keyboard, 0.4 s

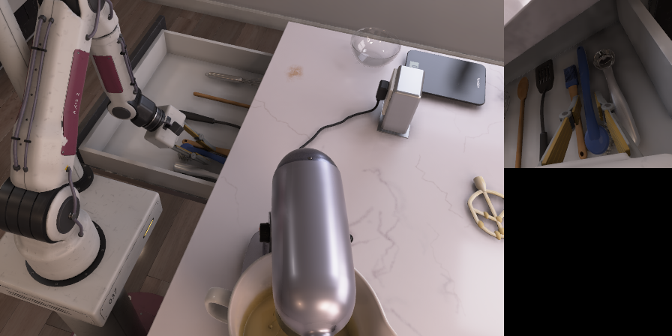R -106 1020 812, 66 75 2, -33 31 -89, 29. Camera 1809, 2 80 60, 100 -2 0

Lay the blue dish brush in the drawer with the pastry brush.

> a1 r14 s3 x1
